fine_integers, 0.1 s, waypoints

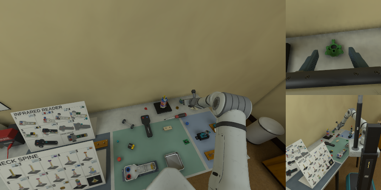R 685 454 52, 35 63 -70, 88 -48 1, 73. Base. Head 50 46. Camera -25 212 796, 45 53 -72, 77 -64 0
68543,45419,5190,-22198,-13174,-9465,7310,0,0,0,8731,8046

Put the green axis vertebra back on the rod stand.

68671,45572,4990,-22197,-13263,-9327,7311,27,1,-1,8614,8018
